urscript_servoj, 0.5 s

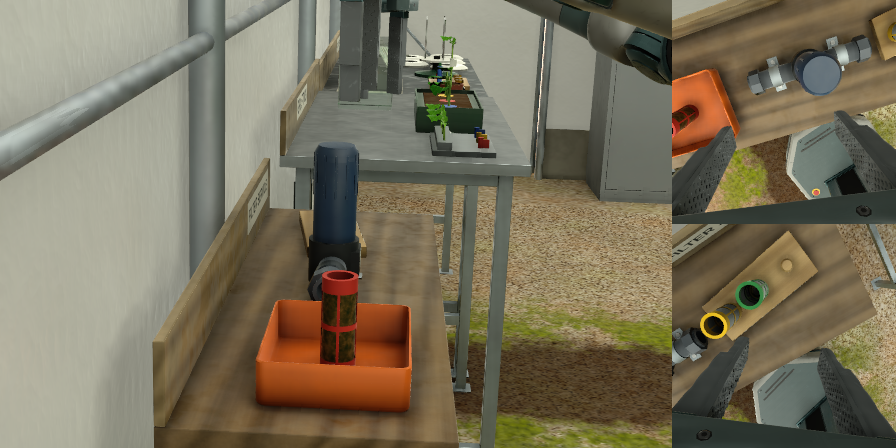R joints 125 66 -106 115 -71 99 -74, 487 -391 1061, 0 0 -100, -84 -54 0, 70. L joints 108 3 -82 73 104 -103 -135, 612 -71 1111, 0 0 -100, -46 -89 0, 100. Torso joints 636. Camera 1003 1252 1297, -26 -93 -26, -97 26 3
servoj([2.1821, 1.1526, -1.8495, 2.0115, -1.2330, 1.7237, -1.2896]) # right
rq_move(115) # right
servoj([1.8802, 0.0588, -1.4340, 1.2704, 1.8227, -1.7993, -2.3615]) # left
rq_move(55) # left
set_torso([0.636])

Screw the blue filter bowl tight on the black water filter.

servoj([2.1822, 1.1536, -1.8497, 2.0117, -1.2337, 1.7243, -1.2901]) # right
servoj([1.8754, 0.0856, -1.4286, 1.3013, 1.8257, -1.8073, -2.3553]) # left
